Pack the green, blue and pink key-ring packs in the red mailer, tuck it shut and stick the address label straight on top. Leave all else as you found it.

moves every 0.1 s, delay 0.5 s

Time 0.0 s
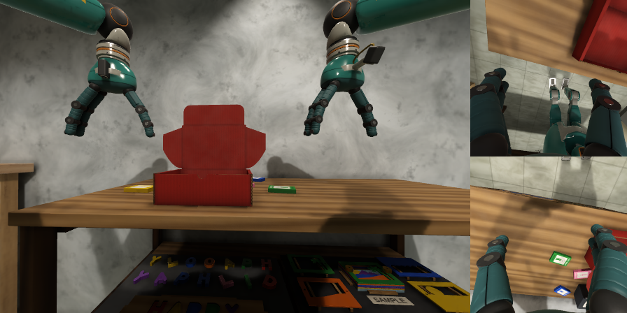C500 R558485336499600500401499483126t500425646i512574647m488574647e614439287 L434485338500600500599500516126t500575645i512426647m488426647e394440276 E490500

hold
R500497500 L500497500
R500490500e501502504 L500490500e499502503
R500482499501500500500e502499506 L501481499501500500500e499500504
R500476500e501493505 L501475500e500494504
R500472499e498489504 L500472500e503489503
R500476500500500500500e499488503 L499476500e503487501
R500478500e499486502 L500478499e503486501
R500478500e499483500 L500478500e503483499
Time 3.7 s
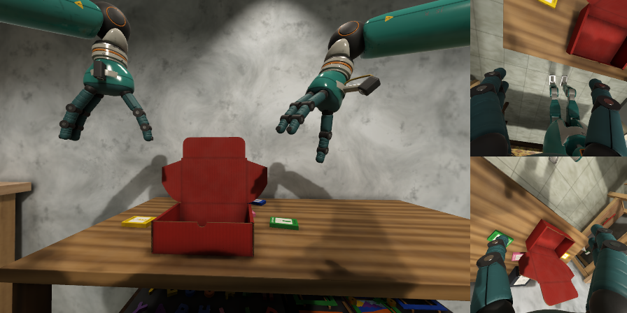C500 R534492330456589493432462437126t500425646i512574647m488574647e615455286 L434487335501600500599500516126t500575645i512426647m488426647e398453275 E490500

R480490515517498522500e505503495
R485489519518501520500e505505496
R491489524519505518500e505503495
R497491529521509516500e505501494
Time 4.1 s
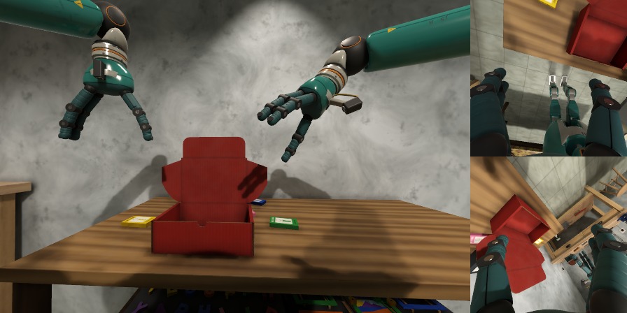C500 R521490331431572494460454421126t500425646i512574647m488574647e617456285 L434487335501600500599499516126t500575645i512426647m488426647e398453274 E490500

R503497533521512512500e505501494
R508504533518515508500e504503496
R511511532516517504500e502504498
R515522529512518499500e501503499
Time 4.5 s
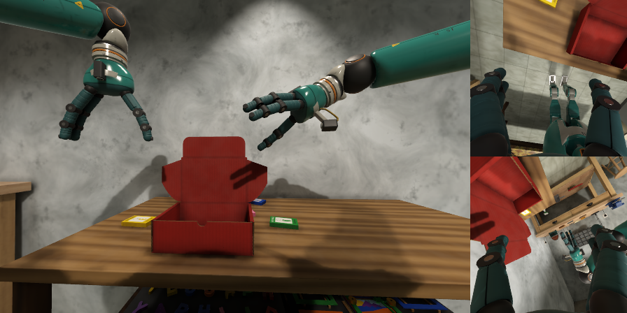C500 R513485338412547507474465410126t500425646i512574647m488574647e619458283 L434487335500600500599500516126t500575645i512426647m488426647e398454275 E490500

R520533527509519494500e500502500 Le500499501
R527540525507520489500e500503501
R535545525503523485500e500503501
R541525532499527489500e499502502
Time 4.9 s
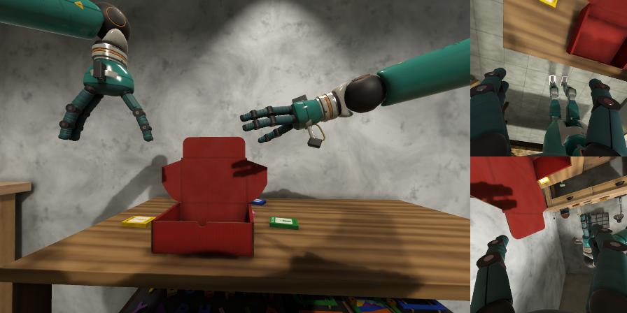C500 R515484353410527535460486409126t500425646i512574647m488574647e621459281 L434487335500600500599500516126t500575645i512426647m488426647e398454274 E490500

R543501541494532498500e498505505
R545484544491535505500e497508506 Le500502500
R545483536488534509500e497508505
R545489524484532510500e498510504
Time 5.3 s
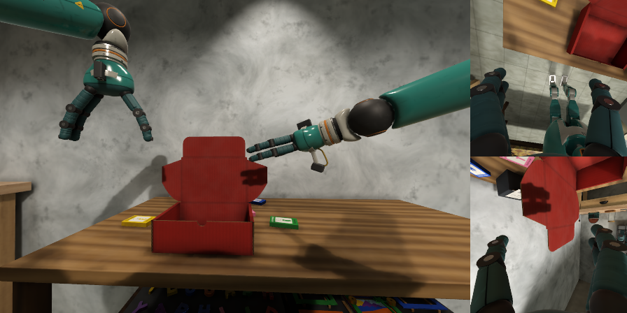C500 R526499366428530563435503424126t500425646i512574647m488574647e621460281 L434487335500600500599500516126t500575645i512426647m488426647e398453275 E490500

R541497510481528510500e498510504
R536503499478524510500e499510503
R533509491476519507500e498509504
R534514486475512498500e498505503
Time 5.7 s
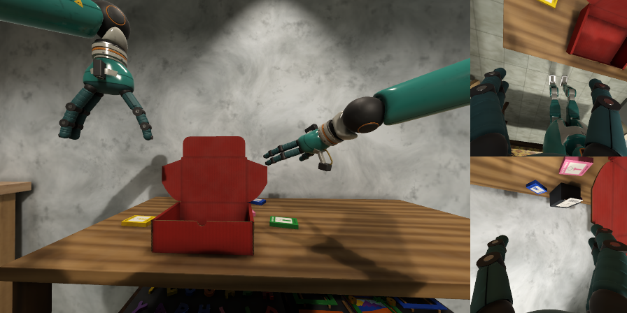C500 R546500383464540585408498462126t500425646i512574647m488574647e620462283 L434487335501600500599499516126t500575645i512426647m488426647e398453274 E490500

R536510486477503489500
R535510486479496485500
R530508485481493487500
R526505483481491489500
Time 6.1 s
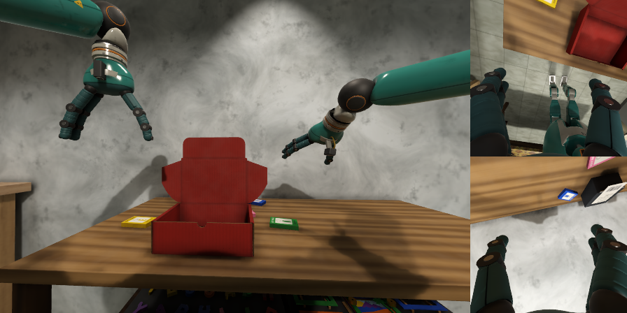C500 R565501385491565575403478507126t500425646i512574647m488574647e619467285 L434487335500600500599500516126t500575645i512426647m488426647e398453275 E490500

R523503482482490491500
R519501482483490494500
R516499482484490496500e497493502
R512498483485489497500e497493501
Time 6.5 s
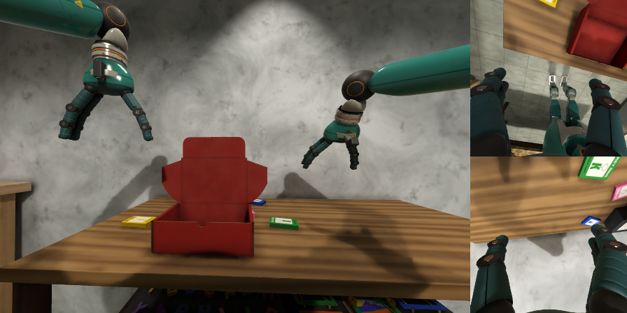C500 R578506379502584554401496510126t500425646i512574647m488574647e618466286 L434487335501600500599500516126t500575645i512426647m488426647e398453274 E490500

R510497484487490498500e497495502
R508496485488490500500e498494500
R507496486489491501500e498497501
R506495488491492501500e498499502
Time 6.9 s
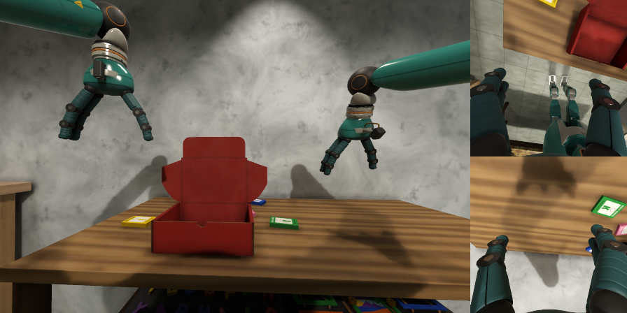C500 R588507370506595531400508494126t500425646i512574647m488574647e617464286 L434487335501600500599500516126t500575645i512426647m488426647e398453274 E490500

R504496489493493501500e499498501
R502495491494494501500e499497500
R502497493495495501500e498497502
R501499495496497501500
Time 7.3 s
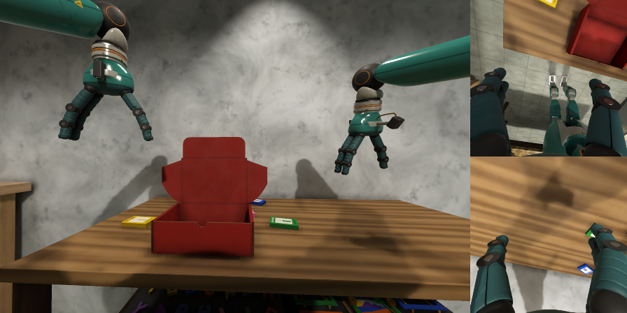C500 R592506363504599513403507477126t500425646i512574647m488574647e616462287 L434487335501600500599500516126t500575645i512426647m488426647e398453274 E490500

R501498497498498501500
R501500499
hold
hold
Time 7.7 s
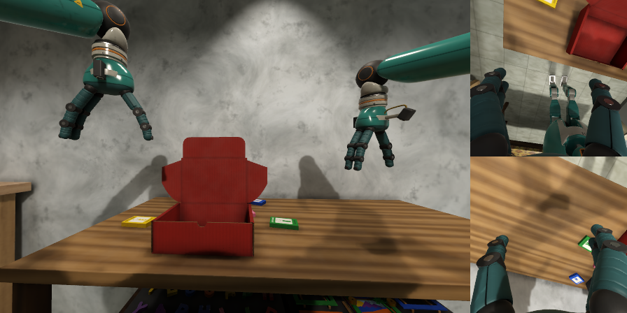C500 R593503358501600502406501466126t500425646i512574647m488574647e615460287 L434487335500600500599500516126t500575645i512426647m488426647e398453275 E490500

hold
B505499504
B516498512
B531496521
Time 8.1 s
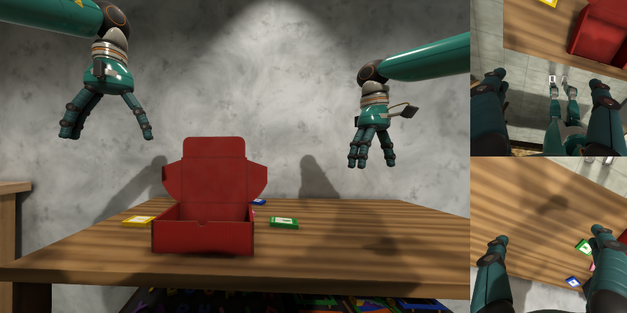C500 R594503357500600500407500464126t500425646i512574647m488574647e615460287 L434487335501600500599500516126t500575645i512426647m488426647e398453275 E490500

B544494530
B553493537
B558493541
B559493542
B555493540
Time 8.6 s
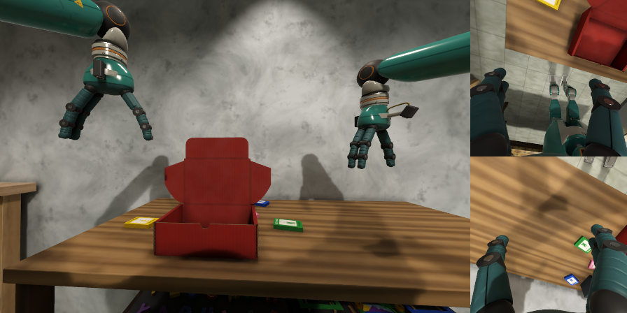C500 R594502357500600501407500464126t500425646i512574647m488574647e615460288 L434486335500600501599500516126t500575645i512426647m488426647e398453276 E490500

B548494534
B537495526
B523497517
B509499508
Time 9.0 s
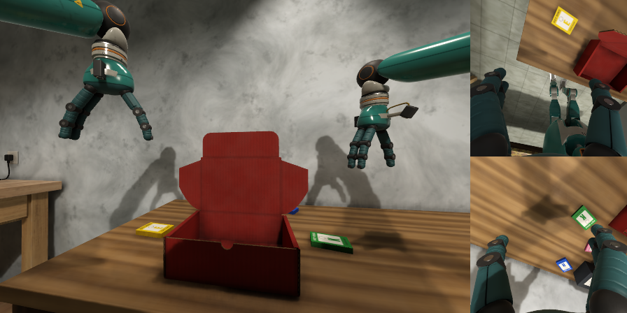C500 R593503357500600500407500464126t500425646i512574647m488574647e617460282 L434487335500600500599500516126t500575645i512426647m488426647e399453273 E490500

hold
hold
hold
hold
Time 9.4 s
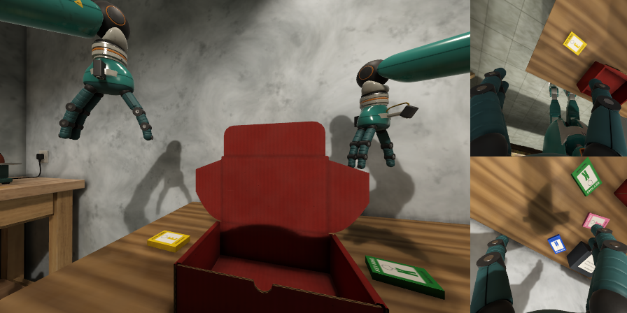C500 R593503357500600499407500464126t500425646i512574647m488574647e616460284 L434487335501600499599499516126t500575645i512426647m488426647e398453273 E490500

hold
hold
R500499499
hold
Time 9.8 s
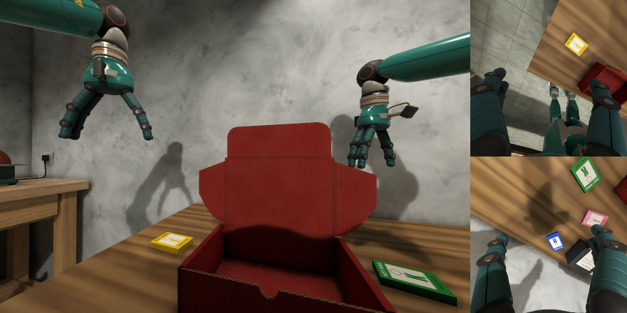C500 R594503357500600500407500464126t500425646i512574647m488574647e615460287 L434487335501600500599499516126t500575645i512426647m488426647e398453275 E490500

hold
E499502
E489519
E473547
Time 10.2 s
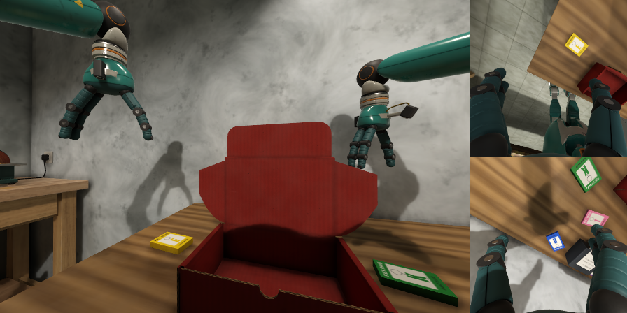C500 R594503357500600500407500464126t500425646i512574647m488574647e615460287 L434487335500600500599500516126t500575645i512426647m488426647e398453275 E490500

E456576
E449589
E454579
E471551
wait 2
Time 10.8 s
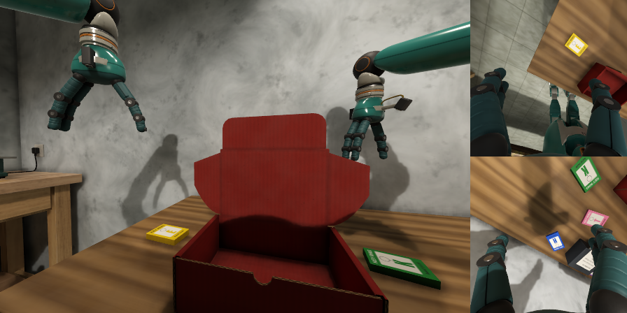C504 R588501360500600500408500460126t500425646i512574647m488574647e613458291 L430485332501600500598500520126t500575645i512426647m488426647e396451270 E488504

hold
hold
hold
hold
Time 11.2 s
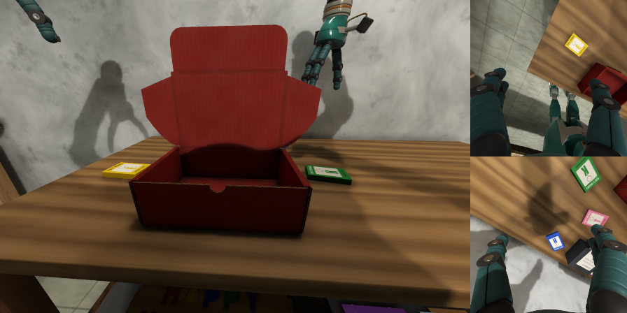C523 R561493374500600500418500443126t500425646i512574647m488574647e598450311 L411477316501600500592500539126t500575645i512426647m488426647e390443249 E477523

R497514486500493502500t500505500i500495500m500495500 L507503503501510498500t500495500i500505500m500505500e501497500
R495528471501486503500t500512500i500488500m500488500 L514505506501521495500t500488500i500512500m500512500e503497502
R494537461502481504500 L520506508502528494500t500488500i500512500m500512500
R493541457502478505500t500510499i500489499m500489499 L522508509503531493500t500490500i500511500m500511500
R492542456502477505500t500507500i500496500m500496500 L522508510503532493500t500493500i500511500m500511500
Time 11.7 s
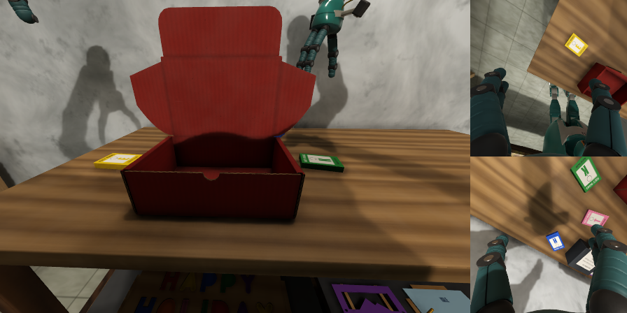C525 R558492375500600500419500442126t500425646i512574647m488574647e597450313 L410476315501600500592500540126t500575645i512426647m488426647e389443247 E476525

R491542455502478505500t500506500i500496500m500496500 L522508510504532493500t500495500i500511500m500511500
R491540457503479504500t500500501i500497500m500497500 L522507510505532493500t500495500i500511500m500511500
R492537461503481504500t500508502i500488501m500488501 L522507510505532493500t500494500i500511500m500511500
R492531467502485504500t500501500i500497500m500497500 L522508510506532493500t500492500i500504500m500504500
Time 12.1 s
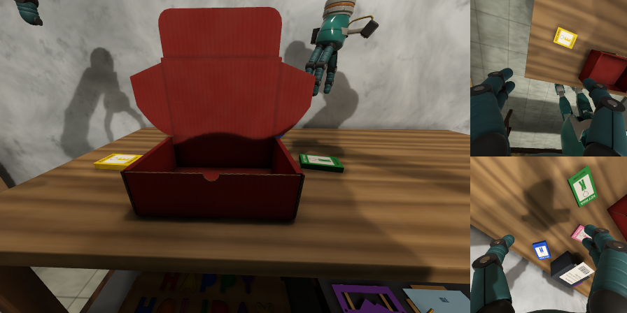C525 R556505362496600502433498425109t500436646i512562647m488562647e606451307 L416479317508600501599492509109t500564646i512438647m488438647e390443248 E476525

R494524475501488503500 L522508510507532493500t500492500i500504500m500504500
R496512486501493501500t500510499i500493500m500493500 L522507510508532493500t500491500i500503500m500503500
R499504495t500500499i500502500m500502500 L523507510509531493500t500500499
L522507509510531493500t500489499i500513499m500513499
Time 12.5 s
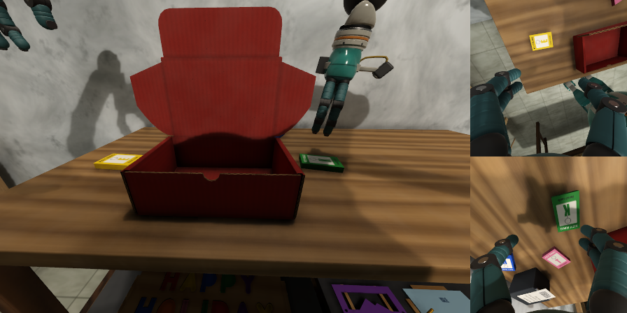C525 R552523344489599504461499408098t500441646i512557647m488557647e616451298 L426482322519598501591483461089t500557646i512450647m488450647e393447253 E476525

L521508509510530493500t500498500i500501500m500501500
L521508510511529493500t500497500i500501500m500501500
L520506509511527493500i500495500m500495500
L516505507509522495500
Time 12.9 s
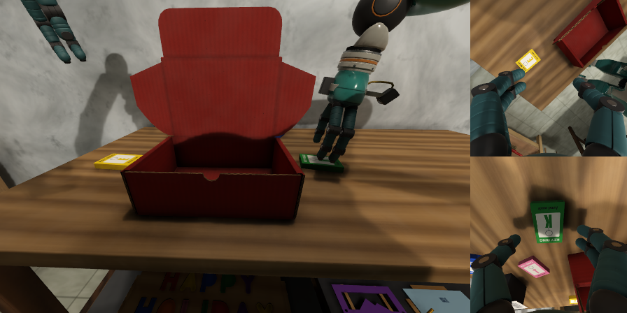C525 R550531335485599504475500403085t500448646i512550647m488550647e619451295 L436485326529596500560481422074t500547646i512456647m488456647e397452258 E476525

L513504505507517496500
L507502503505509497500
L502501501502503499500
hold
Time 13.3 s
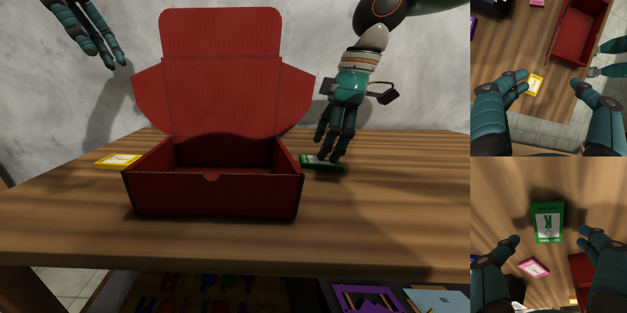C525 R550532335485599504474500403093t500445646i512554647m488554647e619451294 L447489330540592499514493401067t500544646i512460647m488460647e402458263 E476525

hold
R501508501t500505500i500497500m500497500
R501516501t500513500i500490500m500490500
R501519501t500512500i500489500m500489500
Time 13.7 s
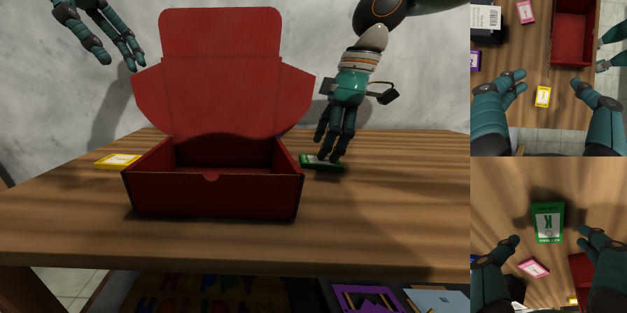C525 R550532335485599504474500403093t500445646i512554647m488554647e619451294 L450490332544590499498500400069t500544646i512458647m488458647e404459264 E476525

R501517501i500489500m500489500
R500512500t500504500i500489500m500489500
R500507500t500503500i500489500m500489500
R500503500500501500500t500504500i500488500m500488500
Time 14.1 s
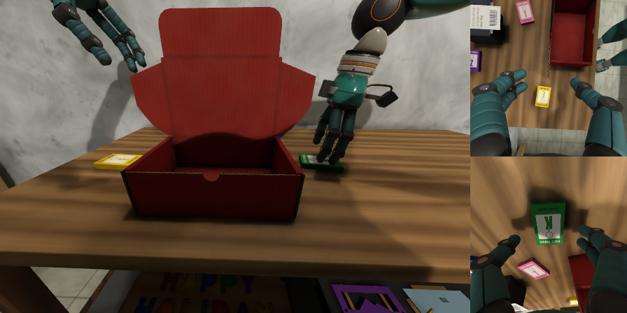C525 R550534335485599504474500403089t500447646i512553647m488553647e619451295 L450490332544590499497500400069t500544646i512458647m488458647e404459264 E476525

Rt500509500i500488500m500494500
Rt500512500i500488500m500494500
Rt500502499i500499499m500498499
Rt500502499i500498499m500493498
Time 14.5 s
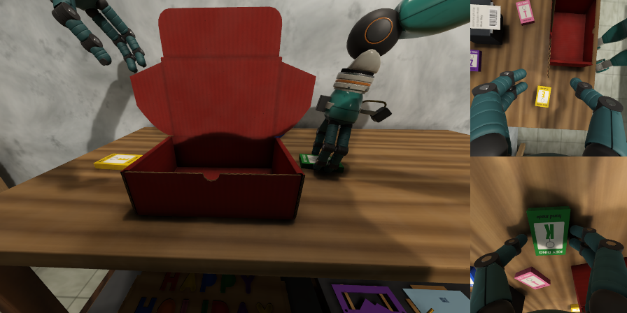C525 R550540335485599504475500403066t500457646i512541647m488540647e618454296 L450490332544590499497500400069t500544646i512458647m488458647e404459264 E476525

Rt500505499i500496499m500489498
Rt500507499i500494500
Rt500508499i500493500
Rt500509499i500493500m500490498
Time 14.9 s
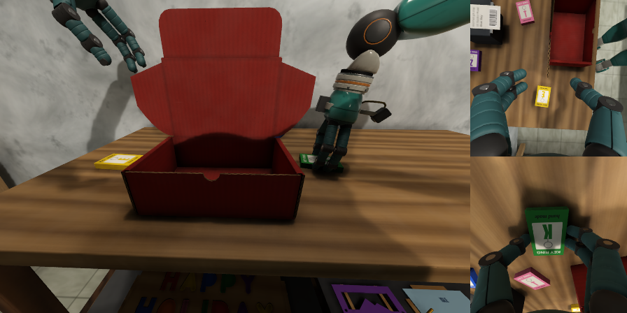C525 R550540335485599503474499404053t500464646i512535647m488533647e618454297 L450490332544590499497500400069t500544646i512458647m488458647e404459264 E476525

Rm500489498
R501500500
R500490494500503500500
R498477486500508501500
R493466473498515501500
R488463462496522500500
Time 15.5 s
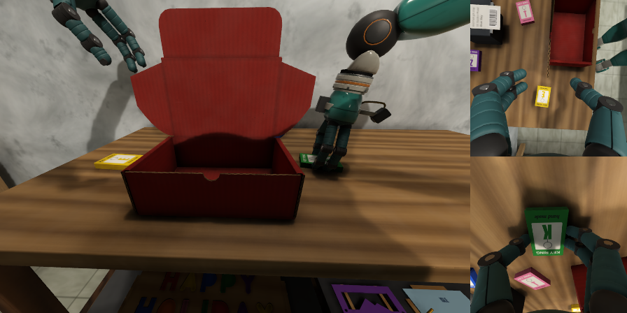C525 R550540335485599504474499404052t500464645i512534646m488532647e618454297 L450490332544590499497500400069t500544646i512458647m488458647e404459264 E476525

R480464461496527500500
R474469465496528499500
R467474473497528499500e483505522
R461480481498527498500
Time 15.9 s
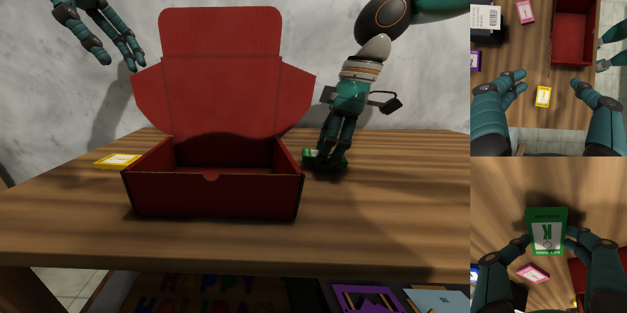C525 R549533331485599504465499406051t500463646i512533646m488531647e619451294 L450490332544590499497500400069t500544646i512458647m488458647e404459264 E476525

R454486489498527497500
R448493495499528497500
R443505500501528498500
R441516502502527498500
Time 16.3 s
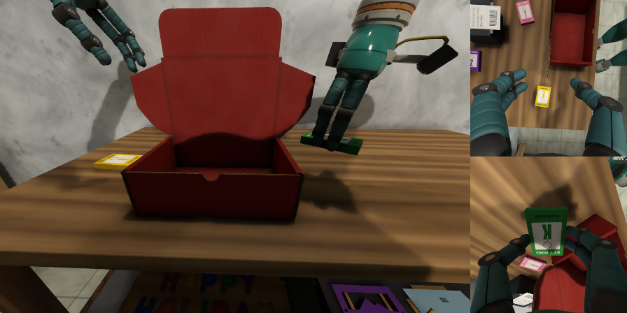C525 R540519315487599505432495427051t500463646i512533646m488531647e619447292 L450490332544590499497500400069t500544646i512458647m488458647e404459264 E476525

R446528503503525499500
R453537501504523500500e442525517
R466541499504518501500
R478538498503512501500
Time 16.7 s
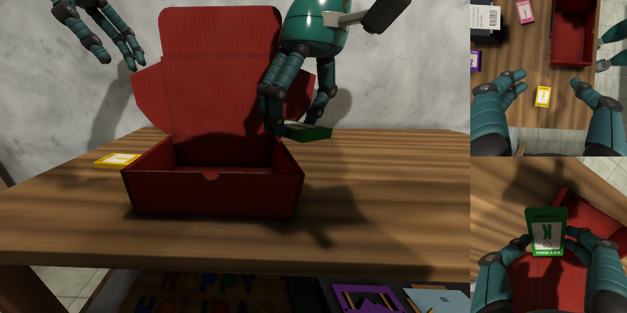C525 R520514311494600508409498459051t500463646i512533646m488531647e601453311 L450489332544590499497500400069t500544646i512458647m488458647e404459264 E476525

R488532498501507501500
R494523498501503501500
R498512499
R500504499
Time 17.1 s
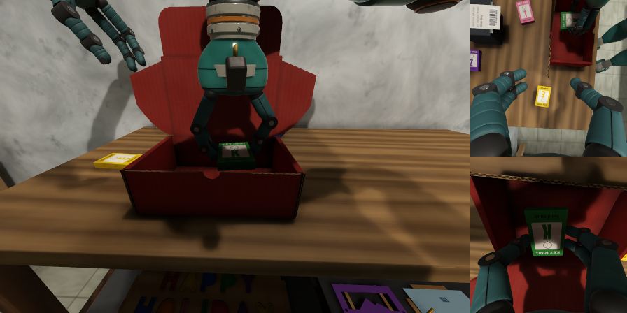C525 R498527312500599513400501494051t500463646i512533646m488531647e572465324 L450489332544590499497500400069t500544646i512458647m488458647e404459264 E476525

Ri500497500
hold
Rt500507499i500498500m500492499
R500501500t500502500i500499500m500497500
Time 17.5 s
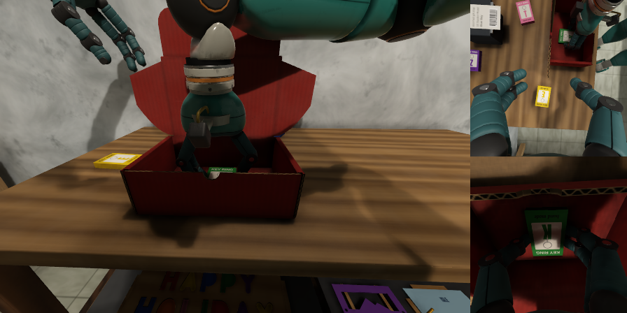C525 R493539311501599516400500503051t500463646i512533646m488531647e564473325 L450489332544590499497500400069t500544646i512458647m488458647e404459264 E476525

R500502500t500499500i500501500m500501500
Rt500498500i500502500m500502500
Rt500497500i500504500m500503500
R500499500t500496500i500505500m500504500
R500495500t500494500i500510501m500509500
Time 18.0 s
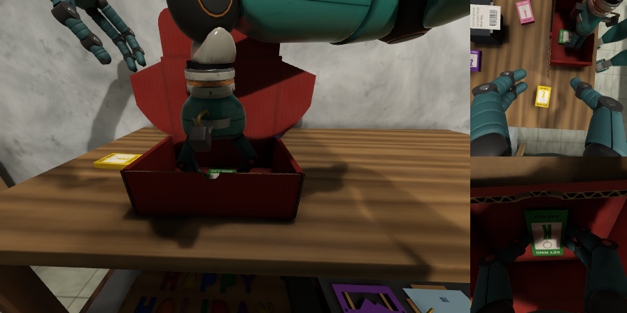C525 R493539311500599516400500503051t500463646i512533646m488531647e564474325 L450489332544590499497500400069t500544646i512458647m488458647e404459264 E476525

R500489501t500497500
R500485501i500505500
R500489500i500501500
hold
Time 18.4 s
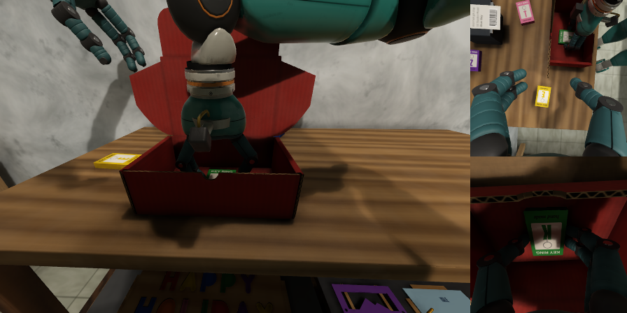C525 R493539311500599516400500503058t500460646i512535646m488534647e564474325 L450489332544590499497500400069t500544646i512458647m488458647e404459264 E476525

hold
hold
R505486500499499501500t500491500i500509500m500509500
R512471500499497501500t500483500i500517500m500517500
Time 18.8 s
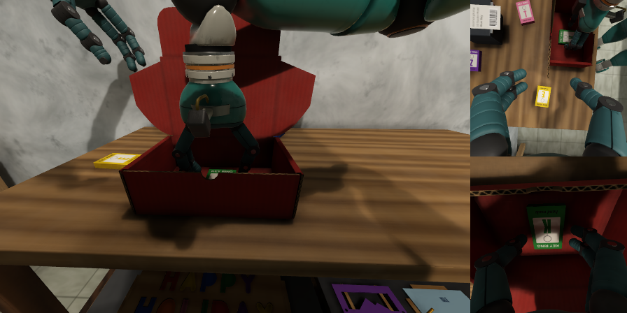C525 R493534311500599516400500503068t500457646i512542647m488542647e564472325 L450489332544590499497500400069t500544646i512458647m488458647e404459264 E476525

R524460501499494503500t500475500i500523500m500524500
R535456502498492504500t500482500i500520499m500520499
R543455504497490505500t500489500i500513499m500513499e562467480
R546456507496489505500t500494499e568465470
R548458511496489506500e568470461
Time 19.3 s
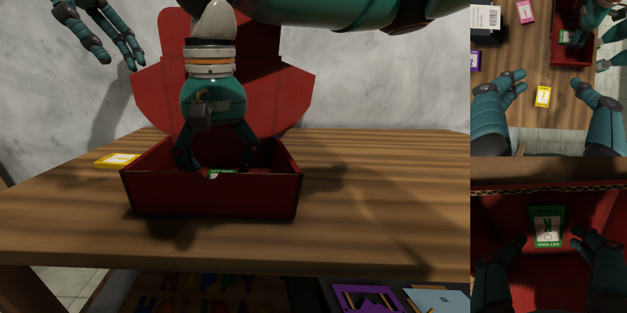C525 R494532311500599515400500502071t500455646i512544647m488543647e565470325 L450489332544590499497500400069t500544646i512458647m488458647e404459264 E476525

R549461515496490506500t500498500e562473453
R549464521496492506500
R545465528497493506500
R539475536496495505500t500501500
